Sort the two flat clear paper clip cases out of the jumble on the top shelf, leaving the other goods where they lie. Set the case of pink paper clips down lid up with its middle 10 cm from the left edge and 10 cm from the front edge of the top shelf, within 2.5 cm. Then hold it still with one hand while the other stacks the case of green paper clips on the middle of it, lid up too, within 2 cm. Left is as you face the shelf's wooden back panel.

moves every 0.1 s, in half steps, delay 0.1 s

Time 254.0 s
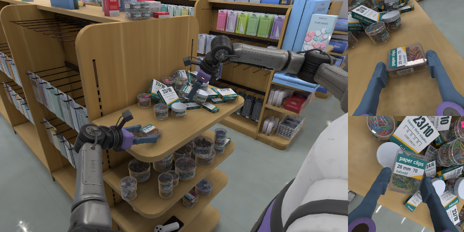C530 R521595457465588532533479592053e621558433 L482615414564534569573500432071e473601300

R468500465495468495500
R468500467495468495500
R468500465495466495500
R470500465495466493500
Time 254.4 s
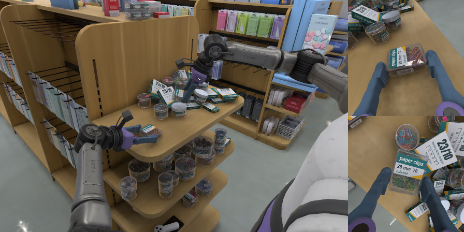C530 R514595449462590519508483598053e615558433 L482615414564534569573500432071e473601300

R470500467495466493500
R468500467495466495500
R470500465495466495500
R470500465497466494500
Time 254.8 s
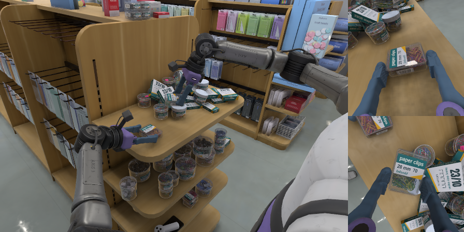C530 R506595440464593503477488597053e605558433 L482615414564534569573500432071e473601300

R470500467497468494500
R470500467495468495500
R470500467495466493500
R470500467495466493500
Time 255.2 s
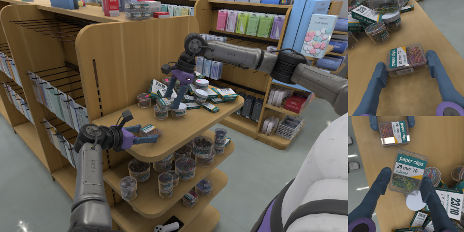C530 R499595433469595491453493588053e595558431 L482615414564534569573500432071e473601300

R470500465495466495500
R467502463497468494500
R465508461497470494500
R460530458497476496500
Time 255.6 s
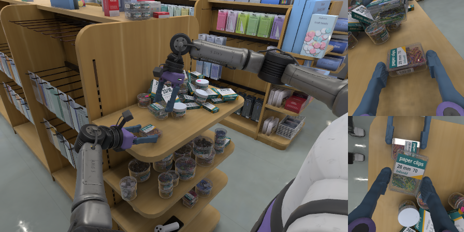C530 R493596426476595482434498575053e586558428 L482615414564534569573500432071e473601300

R460550458498486498500
R475552474500494498500
R490544491500498500500
R500532498
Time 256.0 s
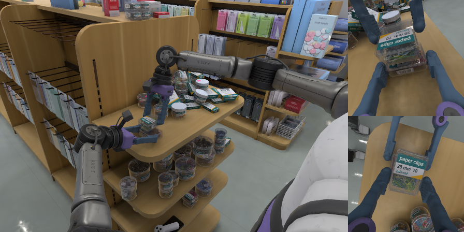C530 R486607419480596479427500568053e577562424 L482615414564534569573500432071e473601300

R500522500
hold
R500504500
hold
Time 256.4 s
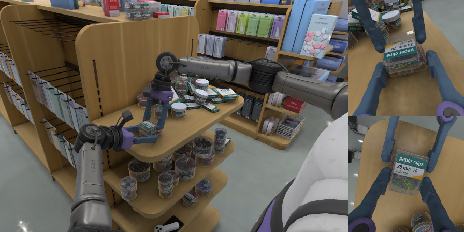C530 R486609419479595479427500568053e577564424 L482615414564534569573500432071e473600300

hold
R500504500500500498514
hold
R500504500500500500500
hold
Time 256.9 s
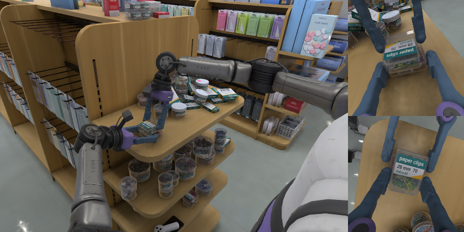C530 R486609419480595478427500568054e577564424 L482615414564534569573500432071e473601300

hold
R500500500
R502494502
R505486503
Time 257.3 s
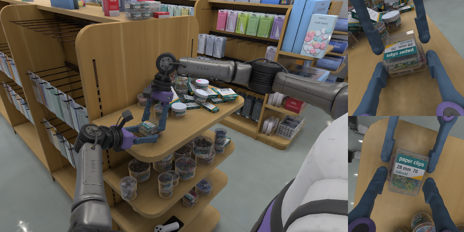C530 R486610419480596478427500568067e577564424 L482615414564534569573500432071e473601300

R505474505 L500500500500500500519
R507464507
R514456508
R521448506
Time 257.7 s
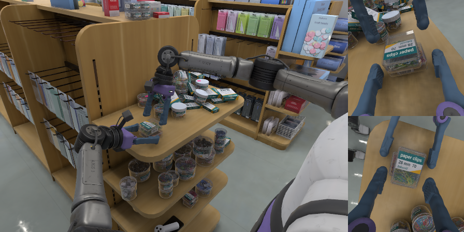C530 R488603420480596479427500568067e578562424 L482615414564534569573500432090e473601300

R529444505500500500515 L493498493
R535444500 L482494481
R540446495500500498529 L467486463500500500505
R543450491e539472514 L455476449
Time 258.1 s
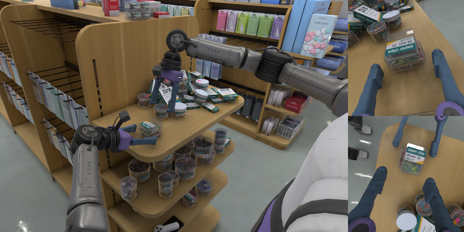C530 R494591420480596479427500568075e583557427 L479614411564534569573500432090e472601298

R541456491500500500514e535480512 L448466444500500500507
R537464492e532486511 L450458444
R530474495 L458458454e478492469
R520480497 L470466469e484494480
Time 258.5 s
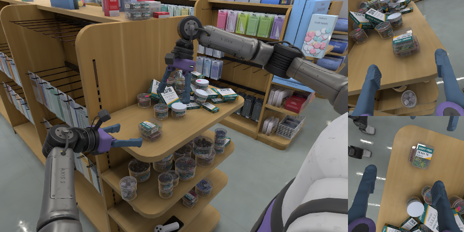C530 R504581418479596479427499568100e592552430 L467605398564534569573500432099e464599287

R512490498 L482484481
R504494499 L493490493
hold
R500500500
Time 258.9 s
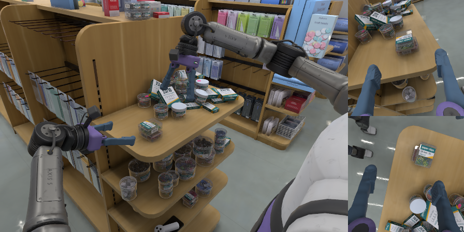C530 R505580418480596479427500568100e593551430 L465602395564534569573500432099e462599286

hold
hold
hold
hold
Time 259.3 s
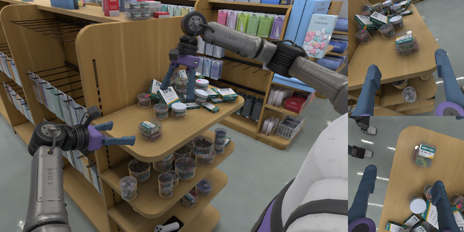C530 R505580418480596479427500568100e593551430 L465602395564534569573500432099e462599286

hold
hold
hold
hold
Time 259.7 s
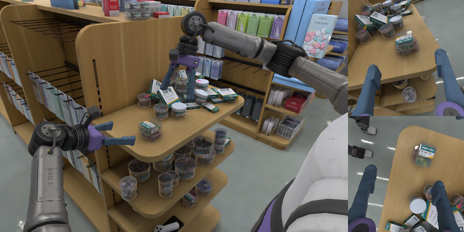C530 R505580418480596479427500568100e593551430 L465602395564534569573500432099e462599286

done
